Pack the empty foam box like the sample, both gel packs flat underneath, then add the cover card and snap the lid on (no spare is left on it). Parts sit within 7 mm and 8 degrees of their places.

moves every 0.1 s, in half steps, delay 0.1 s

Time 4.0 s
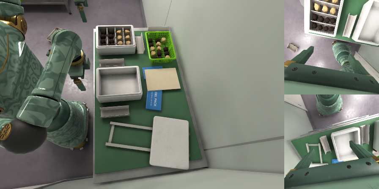C565 R446653341500600500490500600110e432603270 L434647437500600500510500401110e366588460

hold
L498498499
L497498503501498498500
R498498499 L496496509500496496500
L491496516498494495500
L488494523499492493500
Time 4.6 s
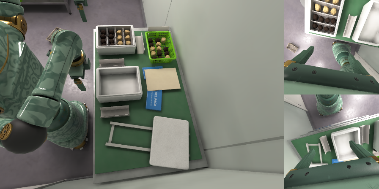C565 R446653341499600500490500600110e432603270 L434646438501600500512500401110e364589461

L486494527498490490500
L485496530497488488500
L484500537495486487500
L483504539490482487500
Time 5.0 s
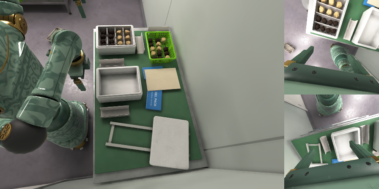C565 R446653341499600500490500600110e432603270 L431646443509600498519497402110e357593465

L483510539488480488500
L487518536485480489500
L491526531481480488500e464560528
L495532522479482489500e470568528
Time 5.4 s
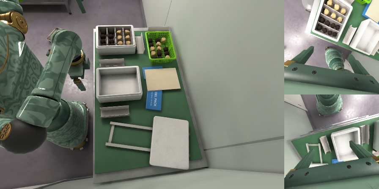C565 R446653341499600500490500600110e432603270 L428648452519598491531485406110e348604472

L502534510479486489500e481576529
L511538496478490490500e495580526
L520540478478492490500e509582524
L531538463478496490500e524584521
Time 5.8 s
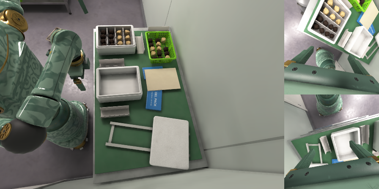C565 R446653341500600500490500600110e432603270 L428655454528594479539469413110e343621479

L539534449479502493500e543576516
L545534437480506496500e554568510
Re498500499 L548530425481508498500e566560504
L548526414483512499500e576546500
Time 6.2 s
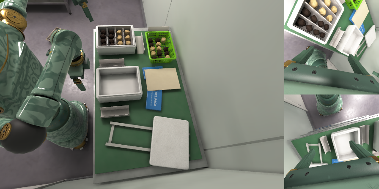C565 R446653341500600500490500600110e432603270 L435663445533587464538453420110e352637482

L548516405490516498500e584526493
L542514403496516500500e586512487
L538508401502516501500e591496481
L532504405507518499500e586480476
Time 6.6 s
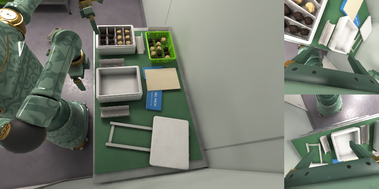C565 R446653341500600499490501600110e432603270 L447669423528583452529445421110e370644481

L527502413513518499500e582466472
L520502424518514499500e572454470
R498500499 L515502435521512496500e562446468
L514500447524510495500e552436466
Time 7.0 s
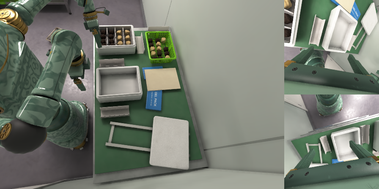C565 R446653341500600499490501600110e432603270 L453670406523587456519452415110e388638474

Re500500500 L514500463527508494500e545434463
L513498475527506494500e534432462
L510498487527504494500e525434463
L512496497527500492500e516432463
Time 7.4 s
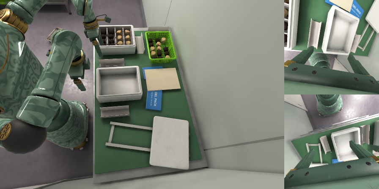C565 R446653341499600499490501600110e432603270 L457670396524594474511470405110e398624466

L511494505526498491500e511440464
L511492509524498491500e505448469
L510492513521498492500e501454472
L509492515518498495500e497458477
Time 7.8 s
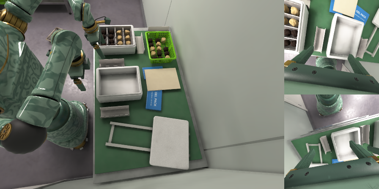C565 R446653341499600499490500600110e432603270 L459669396530595492510489401110e400611459

L508490512513498495500e497468481
L505492509511498496500e497476486
L501496507505498498500
L500498504503498499500
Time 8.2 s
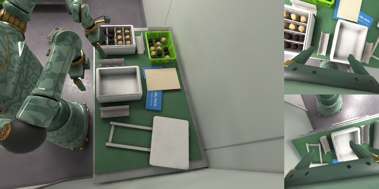C565 R446653341500600500490500600110e432603270 L461667399533594503512499401110e400603454

hold
hold
hold
hold
R500504500500524500460 L529496489501502498460
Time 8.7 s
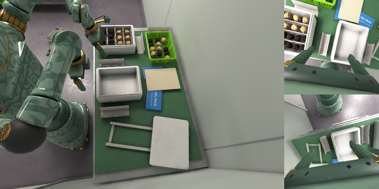C565 R446653341500600500490500600110e432603270 L461667400534594504513500401110e400603454

R500510500500550500460 L561492474500502496460
R501516498500572500460 L588490464500502496460
R500520500500584500460 L603490459500502496460
R500520500501588498460 L610490458501502494460
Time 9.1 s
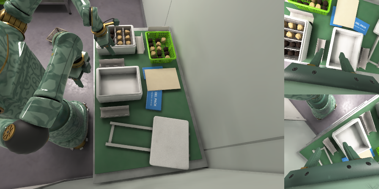C565 R446655341499600499523501597070e433605270 L473666395536593504511500401051e407604447

R498520499501590498460 L610490456501502492470
R498520499502590501500 L609488456500502491500
R500518500502586501500 L605488458499502493500
R500514500500570500500 L586490468501502494500
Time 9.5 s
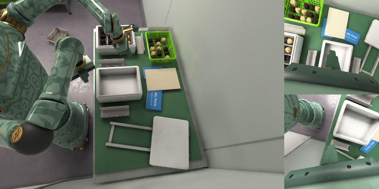C565 R446660341500600500583500555000e435608269 L500664385539592504510500400000e420609430

R498510499500550500500 L561494476
R496504500500528500500 L532496488500500496500
L511496496
hold
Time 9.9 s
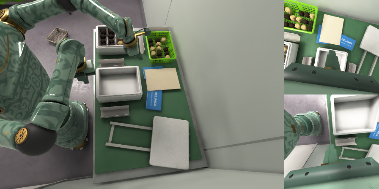C565 R446662341500600500596500526000e436611269 L511663380541591504509500400000e426615417

hold
hold
hold
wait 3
L498498499 B501501500
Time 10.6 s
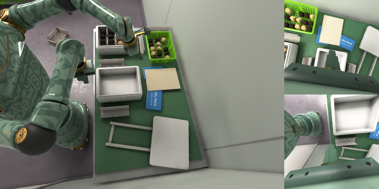C565 R446662341500600500596500527000e436611269 L511662381542591504509500400000e426615417

B503502500
B506505501
B510508501
B513511502
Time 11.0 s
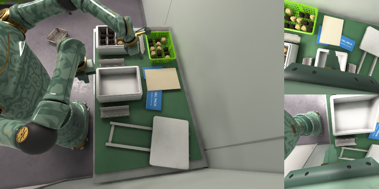C565 R447662342500600500596500527000e437611270 L512662382542591504509500400000e427615418

B515513502
B517515502
B520516502
B521517503
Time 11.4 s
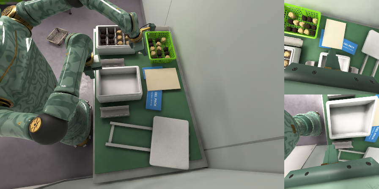C565 R453662348500600500596500527000e443611277 L517662389542591504510500400000e433615425

R500500500 B522518503
B523519502
B523519502
B522518503
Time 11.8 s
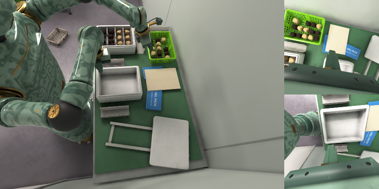C565 R462662358500600500596500528000e453611286 L526662399542591504511500401000e441615434

B520517503
B519516502
B517514502
B515512502
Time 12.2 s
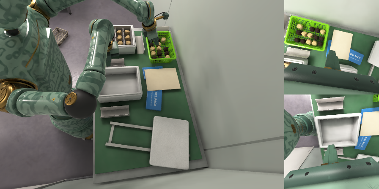C565 R470662367500600500596501529000e461611295 L534662409542591505511500401000e449615443

B512510502
B509507501
B506505500
hold
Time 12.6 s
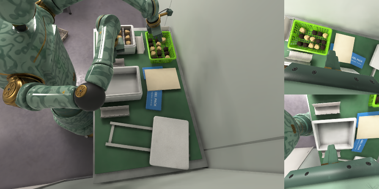C565 R475662373500600500596501529000e466611301 L539662415542591505512500401000e453615449

hold
hold
hold
hold
